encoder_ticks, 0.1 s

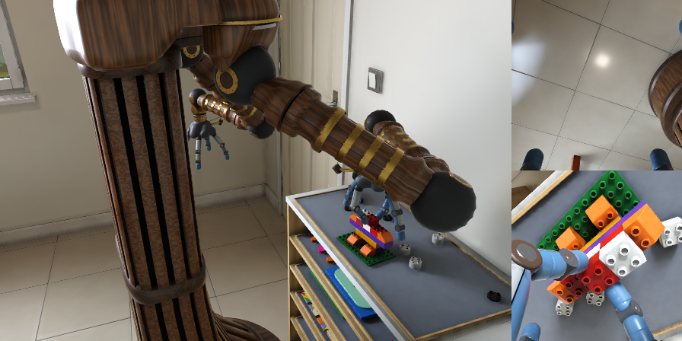R joints 60 65 -106 128 62 -96 68, 482 -198 112, -3 -3 -100, 100 4 -3, 31, tips 0 -25 177, 115 0 177, 1 25 177, -116 0 177. L joints 10 44 92 104 -44 -99 38, 251 730 15, 0 0 -100, 86 -50 0, 195, tips 0 110 179, 110 0 179, 0 -110 179, -110 0 179. Torso joints 413. Base. Camera -238 -1031 767, 36 83 -42, 91 -41 -4
2729,2787,842,3501,2749,957,2824,31,0,-25,177,115,0,177,1,25,177,-116,0,177,2166,2543,3096,3233,1544,922,2479,195,0,110,179,110,0,179,0,-110,179,-110,0,179,413,0,0,2048

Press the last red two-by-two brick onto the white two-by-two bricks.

2718,2802,868,3517,2775,946,2800,43,0,-32,178,132,0,168,0,32,178,-135,0,166,2166,2543,3096,3233,1544,923,2479,195,0,110,179,110,0,179,0,-110,179,-110,0,179,413,0,0,2048
